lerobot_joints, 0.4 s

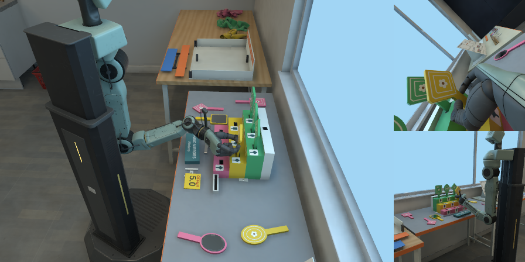R joints 58 -8 121 -63 -51 142, 235 -524 153, 43 -90 -9, -90 -43 0, 8, tips 22 37 128, 24 73 130, 8 54 76, -13 52 67. Torso joints 508. Base. Camera -670 -868 994, 66 41 -63, 52 -85 -1
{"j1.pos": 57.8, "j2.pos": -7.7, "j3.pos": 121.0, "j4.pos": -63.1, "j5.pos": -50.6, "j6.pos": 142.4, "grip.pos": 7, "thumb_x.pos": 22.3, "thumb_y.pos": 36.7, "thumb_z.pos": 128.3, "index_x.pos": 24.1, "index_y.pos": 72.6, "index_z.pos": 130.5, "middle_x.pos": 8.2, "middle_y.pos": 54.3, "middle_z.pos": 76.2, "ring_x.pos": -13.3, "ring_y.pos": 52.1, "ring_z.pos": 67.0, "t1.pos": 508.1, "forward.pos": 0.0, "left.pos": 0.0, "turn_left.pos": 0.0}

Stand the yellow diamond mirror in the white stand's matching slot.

{"j1.pos": 57.9, "j2.pos": -4.9, "j3.pos": 125.2, "j4.pos": -50.6, "j5.pos": -62.5, "j6.pos": 121.5, "grip.pos": 0, "thumb_x.pos": 23.3, "thumb_y.pos": 46.4, "thumb_z.pos": 124.0, "index_x.pos": 26.0, "index_y.pos": 61.7, "index_z.pos": 125.1, "middle_x.pos": 8.2, "middle_y.pos": 53.5, "middle_z.pos": 76.7, "ring_x.pos": -13.3, "ring_y.pos": 52.1, "ring_z.pos": 66.9, "t1.pos": 508.2, "forward.pos": -0.1, "left.pos": 0.0, "turn_left.pos": 0.0}
